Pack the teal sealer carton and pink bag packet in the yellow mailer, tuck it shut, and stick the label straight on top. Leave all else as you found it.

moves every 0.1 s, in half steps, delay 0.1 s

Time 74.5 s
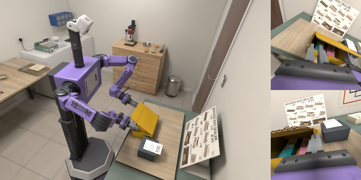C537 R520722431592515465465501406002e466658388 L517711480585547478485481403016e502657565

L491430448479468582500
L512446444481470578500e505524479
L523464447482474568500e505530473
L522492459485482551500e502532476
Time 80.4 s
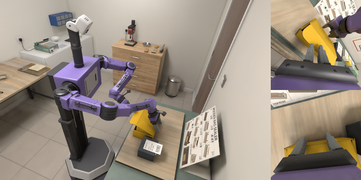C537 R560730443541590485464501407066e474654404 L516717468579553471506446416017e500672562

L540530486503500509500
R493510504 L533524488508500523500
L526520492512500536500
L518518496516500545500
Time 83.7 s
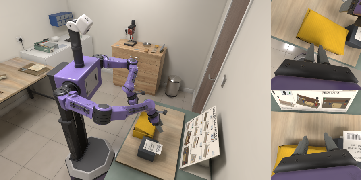C537 R561718429555583489491492401049e468647390 L522713465543589485482492402016e503660557

R480468416477426456495 L550526474510530487500
R470474426478428454500 L530544485504518493500
R463476430478428452495 L514554492
R457478436479430450500 L501556499
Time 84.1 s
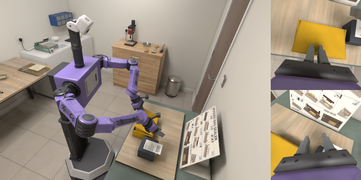C537 R558712415575566506528476407039e452647371 L530717460546587483465500406016e504659553

R453478437479432447495 L496554501
R450480440481432446500 L496548504
R448480441481434443496 L497538503
R446480444481434440500 L499528501
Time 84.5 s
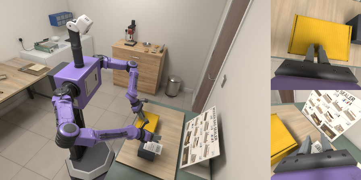C537 R550709405584544530551454427030e434652360 L530726460547587482464500407016e503664553

R441482443480438439500
R440480441478440437500 L499504501
R439482440477442436500 L499494501
R439482440477442436500 L497478503501504501500
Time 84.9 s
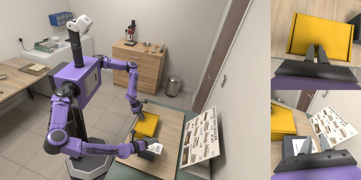C537 R540705396580521556552428454030e421659356 L530727460547586482464500407016e503665553

R437482441475444435500 L496458504501512501500
R434482441474446433500 L493438507501526501500
R434486444474448433500 L490432510503540503500
R440488447474452439500 L489430514503556503500
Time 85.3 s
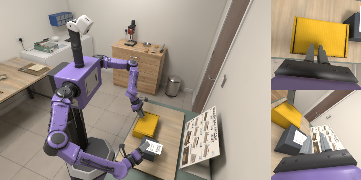C537 R529703386563505577531407480030e419662356 L529721461544587479456500410016e503662555

R448492453475458446500 L487432515504566504500
R462492464481468457500 L486438517503568506500
R473496476488478470500 L486446517503562506500e488484548
R486496489493488484500 L487458513501548504500
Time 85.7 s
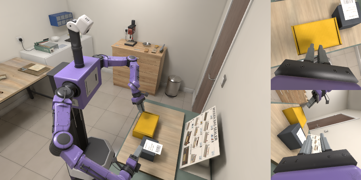C537 R520701378545500590505400498030e424665358 L527710464533588467428501431016e502656564

L491470508501534501500
L496484504501520501500
hold
L499498501
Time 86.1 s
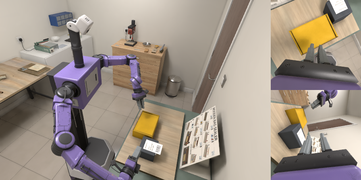C537 R519701377541500591500400500030e426666358 L525705465525589462416500446016e501655569

hold
hold
L500500500
B504500502
B517500508
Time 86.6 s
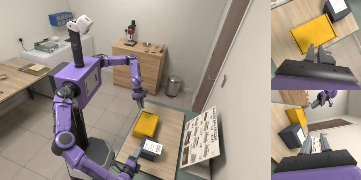C537 R519701377541500591500400500030e426666358 L525705465524589462415500447016e501655569

B533500516
R510504499500500500500 B547501522
R517508500 B551501524
L510506502499500501500 B547501521
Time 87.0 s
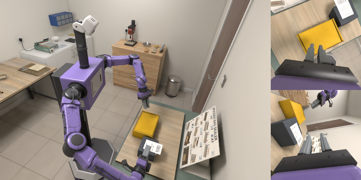C537 R536701380538500593500400500030e441666357 L539704468526589463418500443016e508655570

L499500501 B533500514
B515500507
hold
R480492500
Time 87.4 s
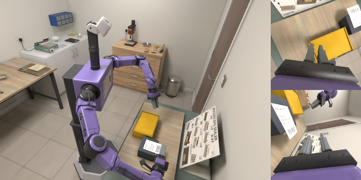C537 R554702383534500594501400500030e461666356 L553706470526589463420499440016e519655573

hold
hold
hold
hold
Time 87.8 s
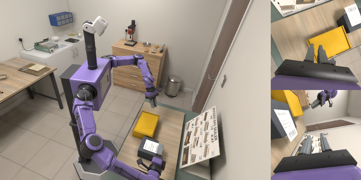C537 R551701383534500594500400500030e460666356 L551705470527589463420500440016e518655573

hold
hold
hold
hold
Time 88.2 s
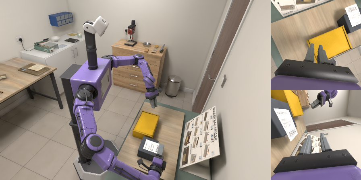C537 R551701382534500594500400500030e461666356 L550705470527589463420500440016e518655573

R503504500
R501514499500502500500
R499528499500504500500
R499558496500506500500
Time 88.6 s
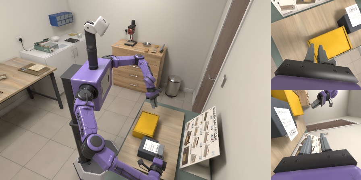C537 R551702382535500594500400500030e461666356 L551705470527589463420500440016e518655573

R500584494500508500500
R500604494500510500500
R499606496500512500500
R496588499500510500500
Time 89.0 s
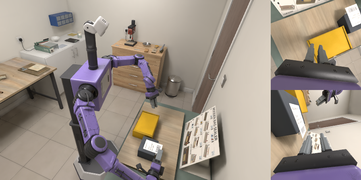C537 R551715381539500592500400500030e463671359 L551705470527589463420500440016e518655573

R496564501500508500500
R499536501
hold
R500504500
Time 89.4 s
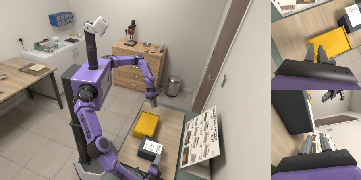C537 R551726381543500590500400500030e466678362 L551705470527589463420500440016e518655573

hold
hold
hold
R503500506
R508500514
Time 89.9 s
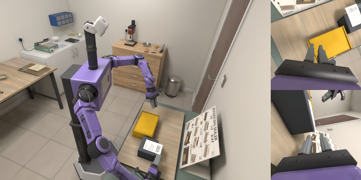C537 R551726381543500590500400500030e466678363 L551705470527589463420500440016e518655573

R514500526
R519500534
R521500538
R519500537
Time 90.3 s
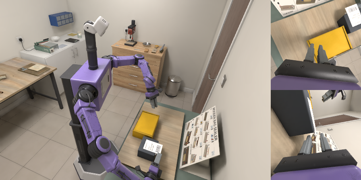C537 R553726384543500590500400500030e467678363 L551705470527589463420500440016e518655573

R514500531
R510500521
R506500511
hold
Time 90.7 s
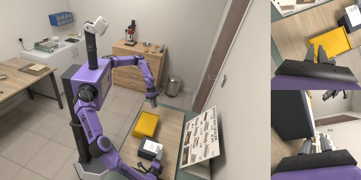C537 R555726390543500590500400500030e468677363 L551705470527589463420500440016e518655573

hold
R500498500500500500470
hold
hold
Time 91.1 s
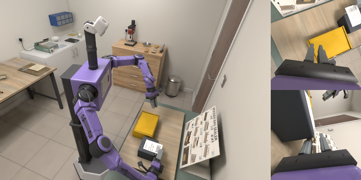C537 R556726390543500590500400500013e468677364 L551705470527589463420500440016e518655573

hold
hold
hold
R500494500 L500508500
R501484501 L501516499
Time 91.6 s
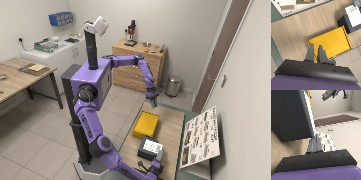C537 R556726390543500590500400500000e468677363 L551705470527589463420500440016e518655573

R503466500 L501528496
R504452501 L503534494
R504442504500506500500 L503534494
R500440511500512500500 L504528496500502500500
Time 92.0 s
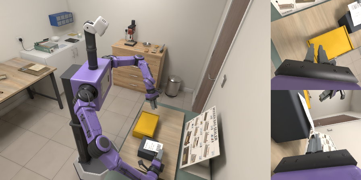C537 R556722390543500590500400500000e466675362 L551709470527589463420500440016e518656572

R493444524500524500500 L503518497
R484452538500536500500
R474464553500548500500
R467474560500556500500
